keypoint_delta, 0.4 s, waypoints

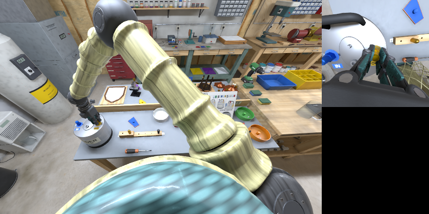R -459 633 436, 0 100 0, 95 1 -32, 15. Base. Head -20 48. Camera 860, 0 74 67, 100 0 0

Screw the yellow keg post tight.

R500500498502500530497501473 E501500
